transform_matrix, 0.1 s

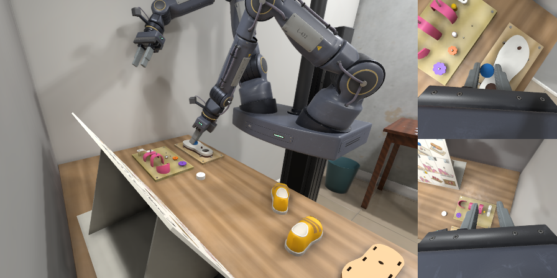R 500 -353 1155, 54 21 -82, 36 -93 0, 35. L 342 -229 856, 26 -43 -87, -85 -53 0, 27. Base. Camera 767 447 1173, -55 -75 -37, -81 59 2
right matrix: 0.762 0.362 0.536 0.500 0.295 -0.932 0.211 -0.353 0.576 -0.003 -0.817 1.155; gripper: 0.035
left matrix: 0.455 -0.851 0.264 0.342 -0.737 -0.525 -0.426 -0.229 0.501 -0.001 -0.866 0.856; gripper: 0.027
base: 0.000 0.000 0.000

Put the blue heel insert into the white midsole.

right matrix: 0.762 0.362 0.537 0.499 0.294 -0.932 0.210 -0.354 0.577 -0.002 -0.817 1.155
left matrix: 0.457 -0.851 0.260 0.314 -0.737 -0.525 -0.425 -0.204 0.498 0.002 -0.867 0.841; gripper: 0.000
